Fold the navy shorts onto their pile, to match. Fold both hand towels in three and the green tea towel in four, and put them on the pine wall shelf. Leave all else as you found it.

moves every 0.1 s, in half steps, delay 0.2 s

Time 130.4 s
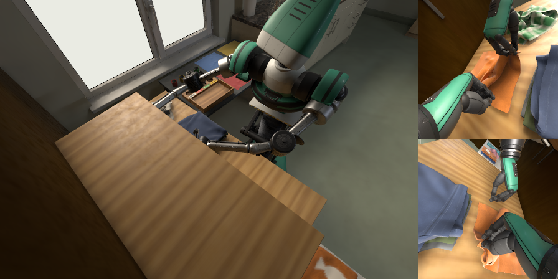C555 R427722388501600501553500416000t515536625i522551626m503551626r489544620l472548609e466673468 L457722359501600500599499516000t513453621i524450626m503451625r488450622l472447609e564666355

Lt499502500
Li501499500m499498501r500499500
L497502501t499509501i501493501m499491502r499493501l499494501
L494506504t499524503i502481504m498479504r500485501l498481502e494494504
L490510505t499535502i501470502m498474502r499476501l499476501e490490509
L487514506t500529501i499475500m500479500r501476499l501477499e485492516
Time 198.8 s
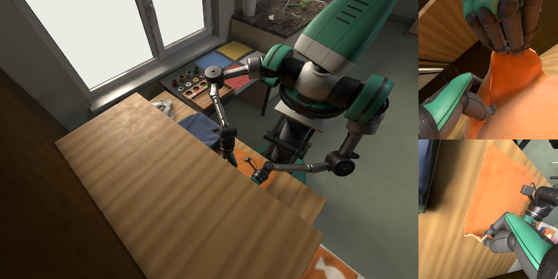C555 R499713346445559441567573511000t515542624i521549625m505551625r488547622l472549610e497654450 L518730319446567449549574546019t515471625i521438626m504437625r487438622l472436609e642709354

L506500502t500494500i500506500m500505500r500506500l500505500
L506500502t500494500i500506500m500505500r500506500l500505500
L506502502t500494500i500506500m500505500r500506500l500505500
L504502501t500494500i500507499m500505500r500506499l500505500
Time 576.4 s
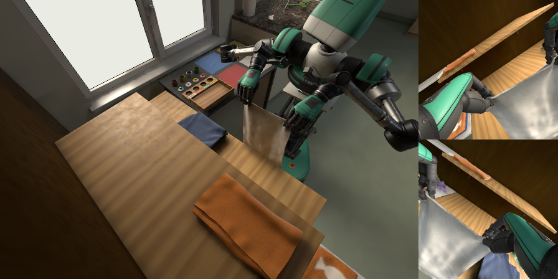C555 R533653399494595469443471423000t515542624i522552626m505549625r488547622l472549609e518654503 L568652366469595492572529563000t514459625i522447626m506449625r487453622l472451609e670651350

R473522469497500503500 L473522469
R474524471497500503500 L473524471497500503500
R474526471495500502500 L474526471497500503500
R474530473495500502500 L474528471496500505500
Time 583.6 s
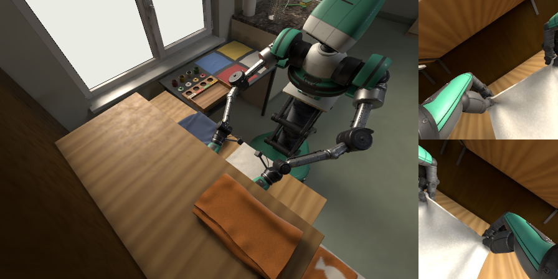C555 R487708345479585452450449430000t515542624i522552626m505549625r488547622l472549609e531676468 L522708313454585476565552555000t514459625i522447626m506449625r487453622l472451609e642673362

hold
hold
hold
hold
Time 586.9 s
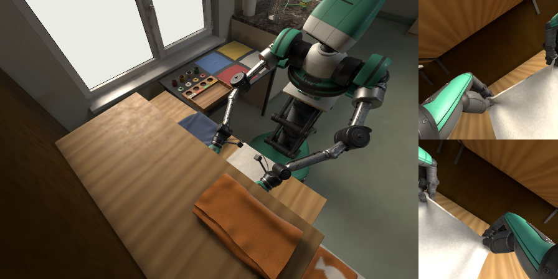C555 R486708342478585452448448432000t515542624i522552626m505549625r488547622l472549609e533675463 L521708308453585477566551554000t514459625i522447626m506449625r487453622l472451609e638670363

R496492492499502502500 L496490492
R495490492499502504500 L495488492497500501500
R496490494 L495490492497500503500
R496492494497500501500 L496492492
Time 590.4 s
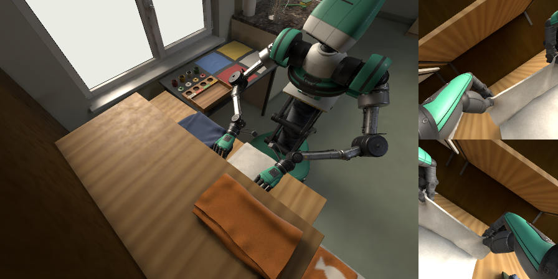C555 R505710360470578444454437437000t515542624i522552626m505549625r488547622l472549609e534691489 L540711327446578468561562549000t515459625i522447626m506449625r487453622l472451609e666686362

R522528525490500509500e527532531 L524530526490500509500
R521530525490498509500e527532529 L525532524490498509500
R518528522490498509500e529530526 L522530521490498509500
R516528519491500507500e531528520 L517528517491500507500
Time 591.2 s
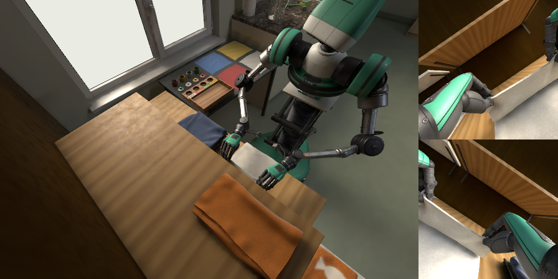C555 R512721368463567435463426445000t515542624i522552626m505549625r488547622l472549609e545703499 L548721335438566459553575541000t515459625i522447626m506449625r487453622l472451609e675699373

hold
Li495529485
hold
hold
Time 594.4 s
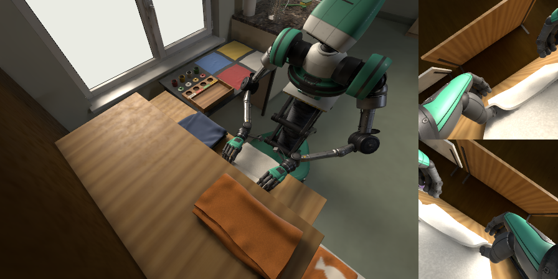C555 R516730370461563433465423448033t515523624i521571625m504570625r488571622l472572609e553709500 L551730337436563456550578538033t515477624i521430625m504429625r487430622l473428609e677704379

Lt500499500
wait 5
R505500504 L504500506
R510500508 L508500512
R514498514 L515498518
R518496520 L519498522
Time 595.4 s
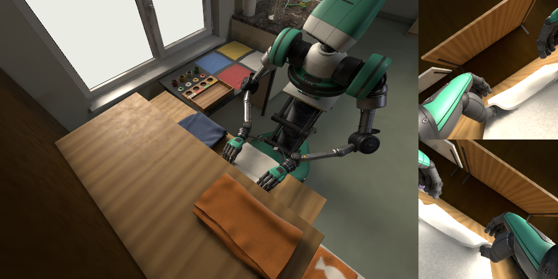C555 R517731371461563433465423448032t515523624i521570626m504570625r488571622l473573609e554709501 L552730338436563456550578538031t515476624i521430625m504430625r487430622l473427609e678704379

R522496525502498501500e496496528 L524498526502500501500
R526496527e495494530 L527496529
R527494529 L529494530
R529490530 L527490529
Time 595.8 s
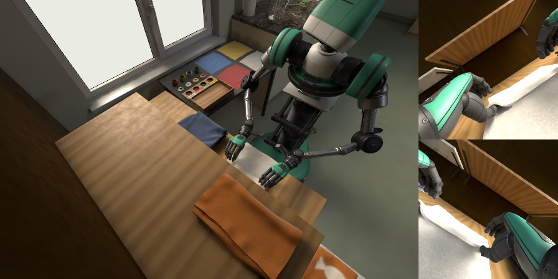C555 R521730375461564433465423447032t515523624i521570626m504570625r488571622l473573609e553708506 L556730343436563457550578539031t515476624i521430625m504430625r487430622l473427609e683704381

R529488530498500499500 L527488529e530494500
R529488530497500501500 L529488530497500501500e529494502
R527488529497500503500 L529490530e528494504
R527488529 L527490531497500503500e527496508
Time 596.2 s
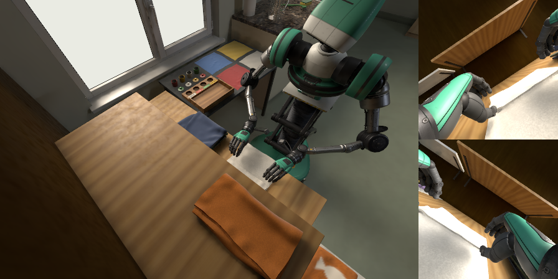C555 R527728382461563433465422447032t515523624i521570626m504570625r488571622l473573609e555708513 L562728350435563456550578538031t515476624i521430625m504430625r487430622l473427609e689703381

R529488530497500503500 L527488531e527496508
R527488529 L527490529497500503500e527494508
R524490526497500501500 L527490525e524494505
R521490523497500501500 L521490523497500501500e519494505
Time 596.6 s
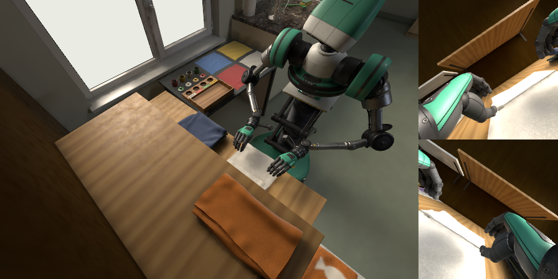C555 R534725389460561431467421449032t515523624i521570626m504570625r488571622l473573609e557707519 L569725356434560455548580537031t515476624i521430625m504430625r487430622l473427609e695702383

R517494517 L516494519e516496504
R510492512499500502500 L510494512499500502500
R506498507 L506498507
hold
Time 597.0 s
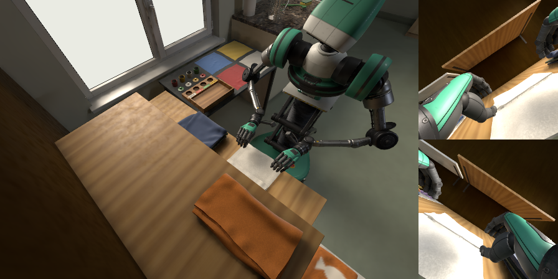C555 R537724392459560431468420450032t515523624i521570626m504570625r488571622l473573609e558706523 L572724360434560454547580536031t515476624i521430625m504430625r487430622l473427609e699701384

hold
hold
R507498505497500501500t500497500i500503500m500503500r500503500l500503500 L505500504497500501500t500503500i500497500m500497500r500496500l500497500
R513498511t500492500i500509500m500509500r500509500l500509500 L511500511497498501500t500509500i500491500m500491500r500491500l500491500
R519500518497502503500t500491500 L519502518497498503500r500491500
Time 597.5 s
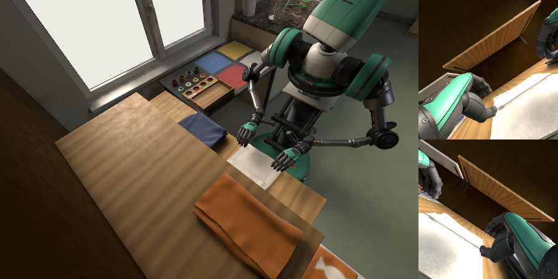C555 R537724392459559430468419450033t515523624i521570626m504571625r488571622l473573609e558706523 L572724360434559454547581536032t515477624i521430625m504429625r487429622l473427609e699701384

R524502522494504504500 L526502521496498505500
R529504526494504504500t500497500 L531506525495496507500t500503500
R532506529493502506500e511496521 L533508527493496506500
R532508529493502506500e509494521 L532510529493496506500
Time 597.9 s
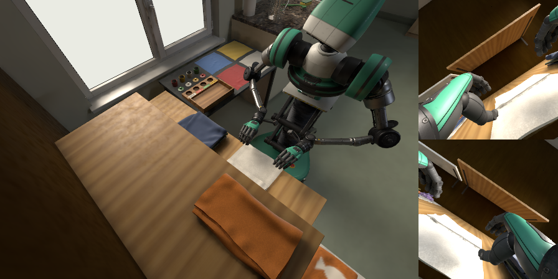C555 R542724396456556429469417453050t515514624i521579626m504579625r488579622l473581609e562706527 L577724364433556451544583534049t515485624i521421625m504421625r487420622l473419609e703700386

R530510528492504505500e511496517 L530510528493496506500
R528512528492504505500 L528512528493496506500
R526514527493502506500 L526516527493498506500
R526522527494502504500 L526522527493500506500
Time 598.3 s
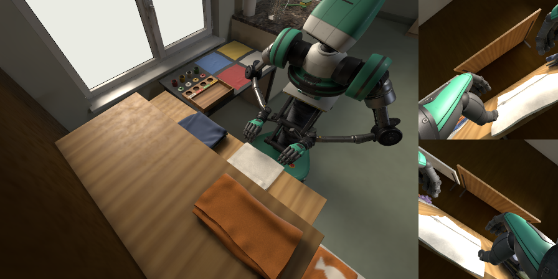C555 R548726402453550427472413459050t515514624i521579626m504579625r488579622l473581609e564705530 L583726370432550447539586532050t515486624i521421625m504421625r487420622l473419609e707700389

R524528526494502504500 L526530529496500505500
R523534524494500504500 L521534525496500505500
R516538519496500505500 L516538519494500504500
R509542510497500503500 L509542510
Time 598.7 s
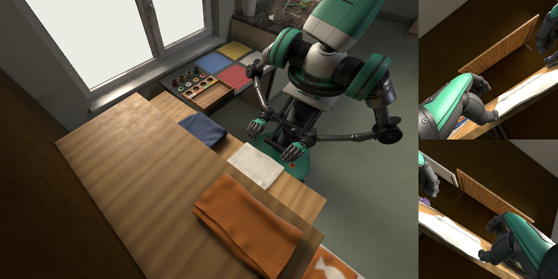C555 R553731408451545426474411463050t515514624i521579626m504579625r488579622l473581609e565705533 L588731375430546445536589528050t515486624i521421625m504421625r487420622l473419609e708701392

R501544503 L501546503499500502500
R497542497499500502500 L496542494499500502500
R494536493 L494534493
R489522485500500500500 L488520487
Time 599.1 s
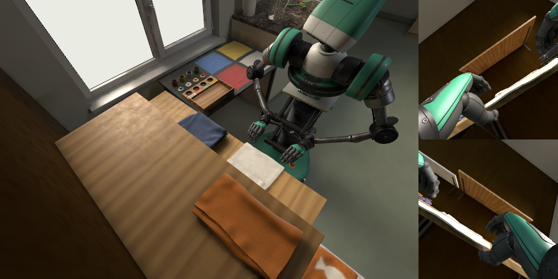C555 R554740409450543425476410464050t515514624i521579626m504579625r488579622l473581609e566707530 L589741376429543444534590526050t515486624i521421625m504421625r487420622l473419609e705703394

R482510480 L482508480
R476504474 L476502474
R474502473 L474502471
R477500476 L477500476
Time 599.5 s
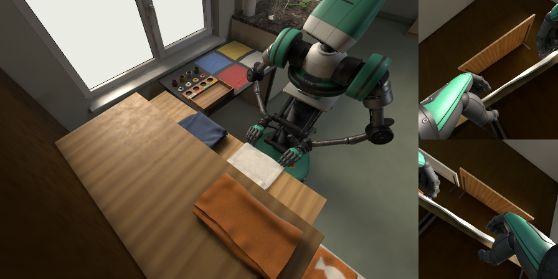C555 R550743405450543425476410464050t515514624i521579626m504579625r488579622l473581609e566708526 L586743372429543444534590526050t515486624i521421625m504421625r487420622l473419609e702705393

R483498483 L483500483
R491500490 L491500490
hold
hold
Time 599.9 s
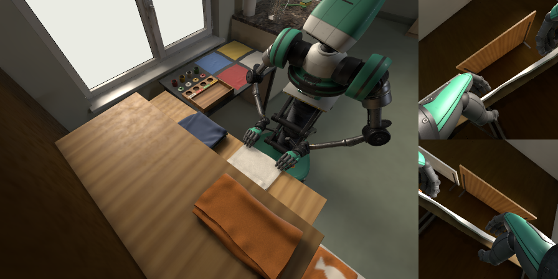C555 R547743401450543425476410464050t515514624i521579626m504579625r488579622l473581609e565709523 L582743368429543444534590526050t515486624i521421625m504421625r487420622l473419609e699706393

hold
R500504500499500502500 L500502500
R500508500497500503500 L500506500499500502500
R498510499497500503500 L500510500497500503500
R498510499497500503500 L498510499497500503500
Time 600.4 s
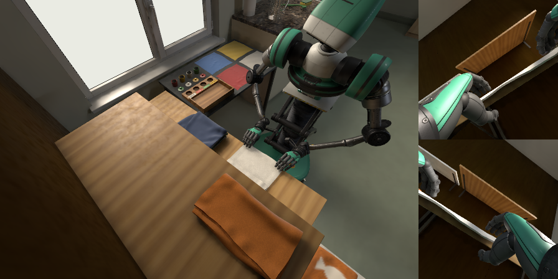C555 R547743401449542425477409465050t515514624i521579626m504579625r488579622l473581609e565710522 L582744368429543444534590526050t515486624i521421625m504421625r487420622l473419609e699706393

R498506499 L498506499
hold
hold
hold
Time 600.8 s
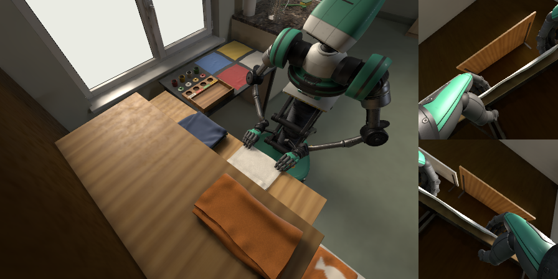C555 R546745401449540424478408466050t515514624i521579626m504579625r488579622l473581609e565710521 L582745368428541443532591525050t515486624i521421625m504420625r487420622l473419609e697707393

R502500501 L502500501
R505502504 L503502503
R504502506 L505502504
R504502506 L506504507
R505502504 L506502507i499501500m501502500
R505504504 L504502506
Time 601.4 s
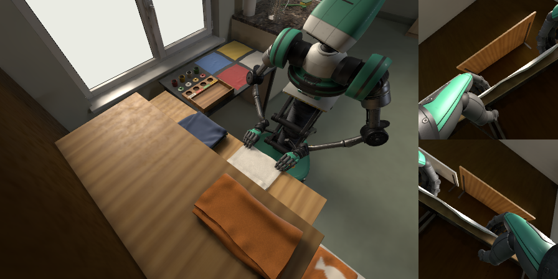C555 R547745401449540424478408466050t515514624i521579626m504579625r488579622l473581609e565710522 L582745369428541443532591525051t515486624i521420625m504420625r487420622l473419609e698707393

R503502503 Li499502500
Li500503500m500503500
hold
Rm501499500 Lm500504500
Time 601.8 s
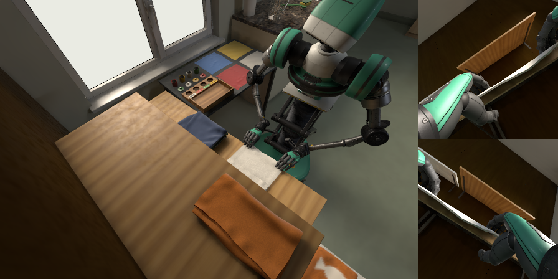C555 R548746402449540424478408466051t515514624i521580626m504580625r488580622l473581609e565710522 L583745369428541443532591525051t515486624i521419625m504419626r487420622l473419609e698707393

Rt500504500i500497500m501497500r500497500l500498500 Lt500497500i500504500r500503500l500504500
R500498500t500506500i500495500m500495500r500495500l500495500 L500500500499500502500t500495500i500505500m500506500r500505500l500506500
R502496501499500502500m500495500r500494500 L502498501r500505500l500506500
R502496501t500504500i500494500m500494500r500494499l500495500 L501496503499500502500t500496500i500505500m500506499r500505500l500506500
R501496503t500503500i500494499m500494499r500494499l500495500 L502496501t500496500i500505500m500507499r500506500l500506500
R501496503497500501500t500503500i500494499m500494499r500494499l500495500 L502496501497498501500t500496500i500505500r500506500l500506500
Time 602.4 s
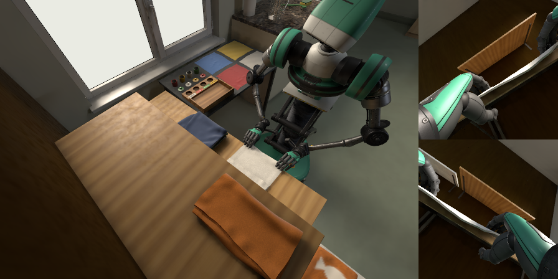C555 R548745402448539424479408467043t515519624i521577626m504577626r488576622l473577609e565710522 L583745369428540443531592524045t515482624i521422626m504422626r487423622l472424609e698707393

R501496503t500503500i500494499m500494499r500495500l500495500 L502496501t500496500i500506500m500506500r500506500l500505500
R500496500t500503500i500496500m500495500r500495500l500495500 L501496503499500502500t500496500i500506500m500506500r500506499l500505500
R500494500499500502500t500504500i500496500m500495500r500495500l500495500 L500496500499500502500t500496500i500506500m500506500r500507499l500505500
R502494501t500504500i500496500m500495500r500495500l500495500 L502496501t500496500i500507499m500507499r500506499l500505500
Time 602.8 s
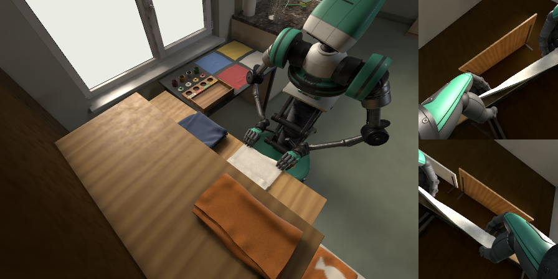C555 R548744402448538423480408468033t515523624i521571625m504571625r488570622l472570609e565710522 L583743370428538442530592523034t515477624i521427626m504427626r487429622l472432609e698707393

R502494501497500501500t500504500i500496500m500495500r500495500l500495500 L502496501497500501500t500496500i500507499m500507499r500506500l500505500
R500494500t500504500i500496500m500495500r500495500l500495500 L502496501t500496500i500507499m500507499r500506500l500505500
R500494500497500501500t500504500i500496500m500495500r500494500l500495500 L502496501499500502500t500496500m500506499r501506500l500504500
R499494502499500502500t500504500i500496500m500494500r500494500l500495500 L502496501499500502500t499496500i500505500m500506500r501506500l500505500
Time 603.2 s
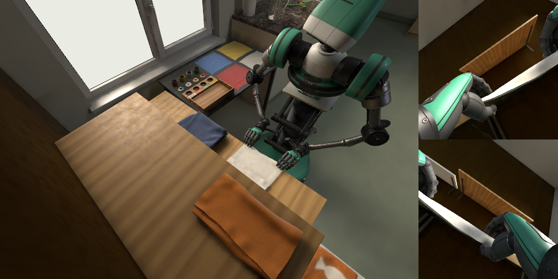C555 R548743403448537423480407469025t515527624i521567625m504567626r487565622l472565609e565710523 L584742370427536442529593522025t516473624i521433625m504433626r487434622l472438609e699707393

R501494503499500502500t500504500i500496500m500494500r500494500l500495500 Lt499496500i500505500m500506500r500506499l500505500
R501494503499500502500t500504500i500496500m500494499r500494499l500494500 L500496500497500501500t500495500i500505500m500506500r500507499l500505500
R500494500497500501500t500504500i500495500m500493499r500494499l500494500 L500496500t500495500i500506500m500507499r500507499l500505500
R500494500497500501500t500505500i500495500m500494499r500494500l500494500 L502496501497500501500t500495500i500506500m500507499r500506499l500505500
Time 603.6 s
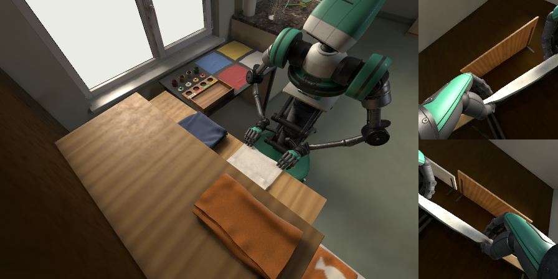C555 R548741403447536423482407469014t515532624i521562625m504560626r487558622l472557609e565709523 L584741370427535441528594521014t515467625i521438626m504438626r487440622l472444609e699706393

R500494500t500505500i500495500m500495500r500495500l501494500 L502496501499500502500t500495500i500506500m500507499r500506500l501505500
Rt500505500i500495500m500494500r500495500 Lt500495500i500507499m500507499r500506500
Rt500505500i500495500m500494500r500494499 Lt500495500i500507499m500507499r500506500
Rt500507500i500494500m500493499 Lt500494500i500508499m500507499r501507499l500501500
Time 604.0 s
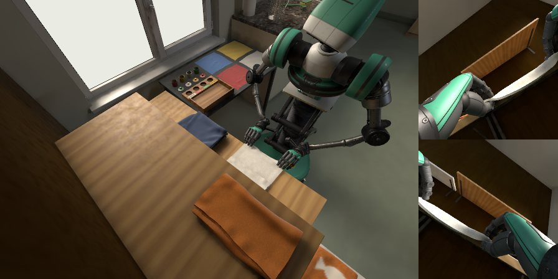C555 R548740403447534422482406471006t515536625i521557626m504555626r487552622l472551610e564709523 L584740370427534441527594520004t515462625i521443626m504443626r487446622l472450609e699706393

Rt500509499i500493499m500492498l500499500 Lt500493500m500508499
Rt500504498i500492498m500496498 Lt500492499m500502498
R500502500500500500500t501516495i499492497m501493497 Lt501487496i499510497m501507497
Rt503534486i498484493m502488494 Lt503467487i498520492m501513494r500503499
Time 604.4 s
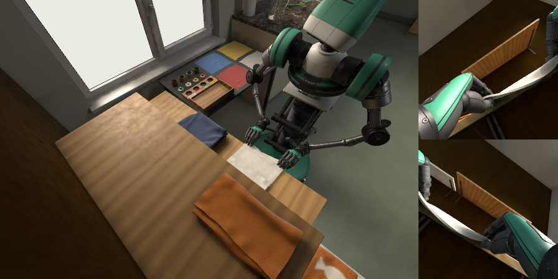C555 R548740403447534422482406471004t515535626i522554627m503553628r487548622l473549609e564709523 L584740370426533441527594520000t515461626i522446627m503446628r487450623l472451609e699706393

Rt506548474i497477488m502484491 Lt506453474i496529486m502518492r501507496
Rt507551470i496474486m501482490 Lt507449470i497531484m502518491r501508496
hold
hold
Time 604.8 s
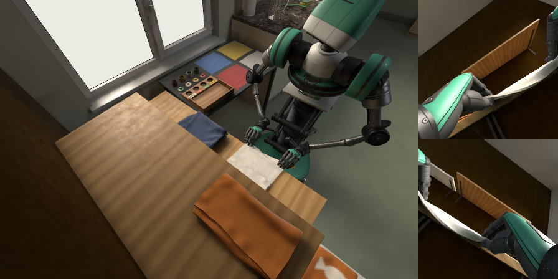C555 R548740403447534422483406471000t516538626i523552626m504553628r487547621l473549609e564709523 L584739371426533441527594519000t514459626i520446627m502448627r487453621l472451609e699706393

Lm503517491
Ri497473486
Lr501502499
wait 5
R499494497 L497502497
R497486497503498499500 L497496497501502496500
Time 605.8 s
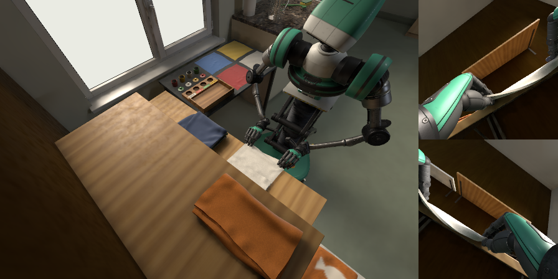C555 R549740403447534422483406471000t515538626i521553626m505553628r487547621l473549609e564709523 L584739371426533441527594519000t515458626i522446627m504449627r488456620l472451609e699706393

R497478497 L496486494504502495500
R495472496503498497500 L496476492504502495500
R495466496508498495500 L494466493507502492500
R491462495512498490500 L494464493511502487500
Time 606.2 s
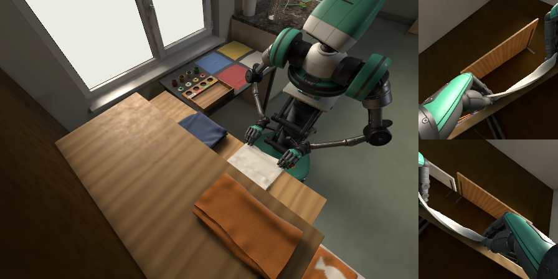C555 R548736402449537422481407468000t515538626i521553626m505553627r487547621l473549609e563708525 L583736370427537442530593521000t515458626i522446627m504450627r488458619l472451609e701705392

R490462492519498484500 L491462490517502483500
R487464489523498479500 L490464488522502481500
R486464486523500479500 L488464487525500479500
R486468486523500479500 L488466487524500477500
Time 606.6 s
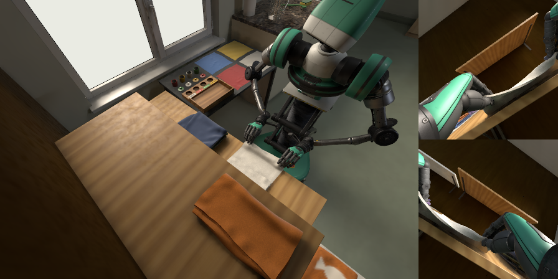C555 R546730401454550427473414458000t515538626i521553626m505552627r487547621l473549609e563706529 L582730368431550448540586531000t515458626i522446627m504450627r488458619l472451609e705702390

R487468484523500479500 L486468486523500479500
R485470484523500479500 L486470486523500479500
R485474484525500478500 L484472485525500479500
R485476484525498478500 L484472485525500478500
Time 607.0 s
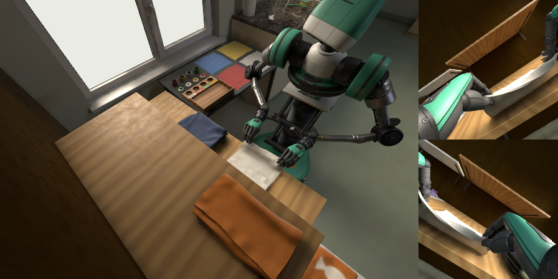C555 R543724398462567436460426445000t515538626i521553626m505552627r487547621l473549609e561705528 L579725366440568458552573544000t515458626i522447627m504450627r489458619l472451609e705699387

R487476484525498478500 L484474485524500477500
R485478484524498477500 L484476485524502477500
R485478484524500477500 L482478485525502478500
R483480483525500478500t507548470 L483478483525500478500
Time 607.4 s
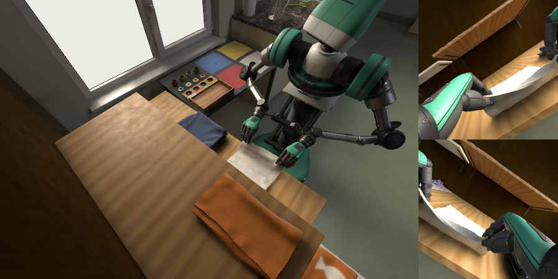C555 R540719395474582449451443434000t515538626i521553626m505552627r487547621l473549609e551703521 L576720363452582470562556555000t515458626i522447627m504450627r489458619l472451609e700696378

R485482484523500479500 L484480485522500481500e461482462
R486486486520498482500 L485484488520500482500
R489488489516500487500 L491488490514500486500
R492492493510500491500 L492490493510500491500
